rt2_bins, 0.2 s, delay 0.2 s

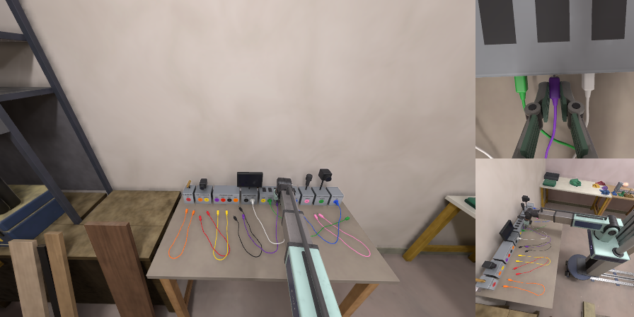R 840 -71 893, 31 0 -95, 0 -100 0, 13. Base. Camera 45 172 1692, 86 2 -50, 2 -100 0

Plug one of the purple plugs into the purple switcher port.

0 135 128 128 128 125 128 255 128 128 128
